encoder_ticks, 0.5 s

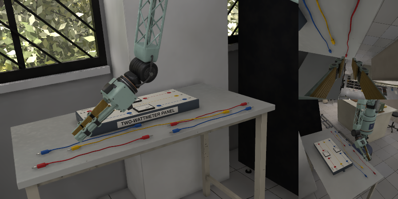R joints 57 56 108 114 47 15, 711 -625 98, 82 -2 -57, 0 100 -4, 30. Torso joints 221. Camera 895 408 521, -40 -87 -30, -89 44 -9
2694,2689,3274,3341,2584,2217,30,221

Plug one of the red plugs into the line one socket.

2673,2714,3250,3400,2592,2238,30,221
